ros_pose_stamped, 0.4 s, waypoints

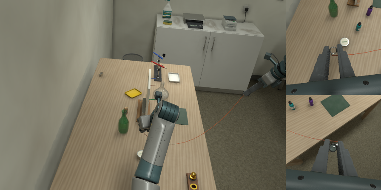R 658 -276 379, 52 10 -85, 19 -98 0, 19. L 727 260 304, 60 -14 -79, -23 -97 0, 18. Base. Camera 6 806 1067, 68 -49 -55, -54 -84 8
right_pose: {position: {x: 0.6584, y: -0.2760, z: 0.3790}, orientation: {x: -0.956, y: -0.093, z: -0.275, w: 0.027}}
right_gripper: {position: 0.0188}
left_pose: {position: {x: 0.7270, y: 0.2596, z: 0.3043}, orientation: {x: 0.939, y: -0.108, z: 0.324, w: 0.038}}
left_gripper: {position: 0.0180}
base: {forward: 0.0000, left: 0.0000, turn_left: 0.000}

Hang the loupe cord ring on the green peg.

right_pose: {position: {x: 0.6586, y: -0.2768, z: 0.3788}, orientation: {x: -0.956, y: -0.093, z: -0.275, w: 0.028}}
right_gripper: {position: 0.0000}
left_pose: {position: {x: 0.7272, y: 0.2589, z: 0.3044}, orientation: {x: 0.939, y: -0.108, z: 0.323, w: 0.037}}
left_gripper: {position: 0.0132}
base: {forward: 0.0186, left: -0.0518, turn_left: 0.040}
